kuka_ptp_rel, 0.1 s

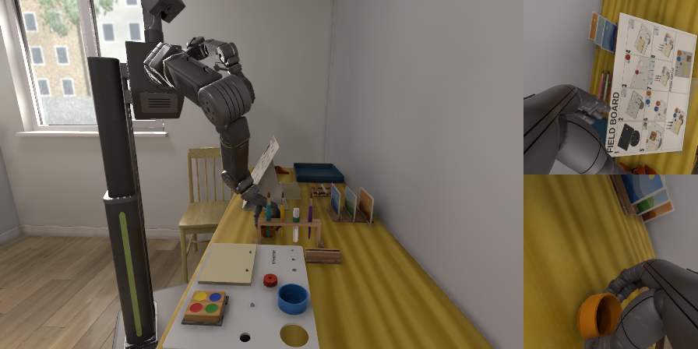R joints 49 66 -116 111 -6 -67 102, 334 -372 26, -6 -34 -94, 98 -19 0, 45, tips 13 9 105, 20 66 105, 5 66 105, -8 34 52, -18 33 48. L joints 133 37 -113 128 -84 68 -155, 403 101 440, 6 47 -88, -56 74 36, 81, tips 13 10 103, 18 -89 104, 3 -90 105, -11 -90 102, -24 -88 86. Torso joints 846. Base. Camera 20 -1077 406, 37 89 -25, 92 -38 0

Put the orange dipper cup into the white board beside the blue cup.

R: PTP_REL {A1 0.94, A2 1.68, A3 0.32, A4 2.44, A5 0.66, A6 -0.66, A7 -1.42}
R: GRIP(29.7)
